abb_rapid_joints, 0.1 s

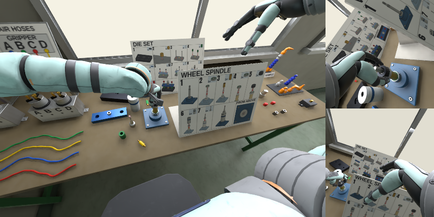R joints 127 119 -77 125 -95 88 -142, 378 -313 385, 12 46 -88, 97 -26 0, 81, tips 13 -10 103, 18 89 104, 3 90 105. L joints 109 30 -88 101 84 -64 83, 456 -115 128, -1 0 -100, -75 66 1, 34, tips 13 -16 104, 20 -63 105, 6 -62 105. Torso joints 225. Base. Head -19 44. Camera 145 -29 492, 57 -23 -79, -32 -95 5
T_ROB_R: MoveAbsJ [127.3,118.8,-77.4,125.1,-95.5,88.4,-142.4], vmax, fine, tool0;
T_ROB_R: g_MoveTo 80.6;
T_ROB_R: Set_thumb [12.7,-10.4,103.3];
T_ROB_R: Set_index [17.8,89.0,104.3];
T_ROB_R: Set_middle [3.4,89.6,105.3];
T_ROB_L: MoveAbsJ [109.5,29.6,-88.2,101.4,84.5,-64.2,83.0], vmax, fine, tool0;
T_ROB_L: g_MoveTo 33.9;
T_ROB_L: Set_thumb [12.7,-16.1,104.3];
T_ROB_L: Set_index [20.1,-62.8,105.4];
T_ROB_L: Set_middle [5.9,-62.3,104.9];
Set_torso [225.1];
Set_base [0.0,0.0,0.0];
Set_head [-18.9,43.7];

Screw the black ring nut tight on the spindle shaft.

T_ROB_R: Set_thumb [12.6,-10.3,103.3];
T_ROB_L: MoveAbsJ [117.6,22.8,-93.6,99.6,90.2,-80.2,119.9], vmax, fine, tool0;
T_ROB_L: g_MoveTo 34.5;
T_ROB_L: Set_thumb [12.5,-15.8,104.3];
T_ROB_L: Set_index [20.1,-62.3,105.4];
T_ROB_L: Set_middle [5.9,-62.4,104.9];
Set_base [0.0,0.1,0.0];
